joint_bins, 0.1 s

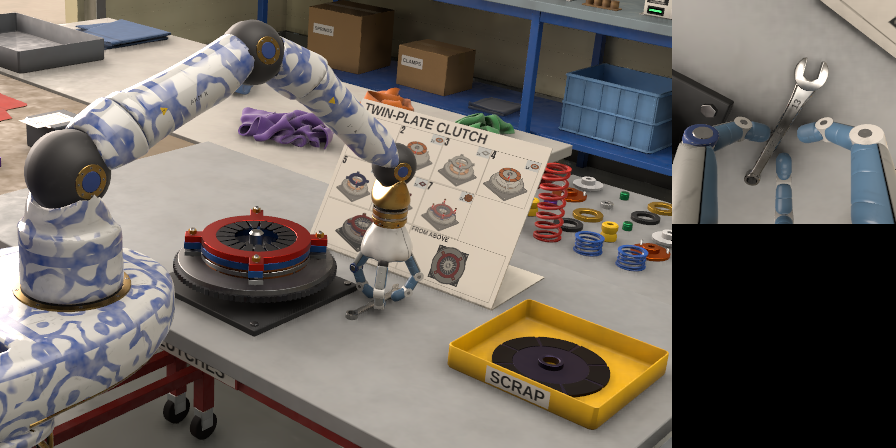R joints 2 63 -19 74 23 47 62, 609 -125 6, -1 0 -100, 2 -100 0, 34, tips 0 -25 133, 22 13 132, -21 12 132. Torso joints 595. Base. Camera -734 -1134 822, 71 60 -37, 66 -75 6

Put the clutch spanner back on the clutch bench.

127 125 127 130 127 130 129 61 128 128 128 128 128 128 128 128 128 128 128 128 128
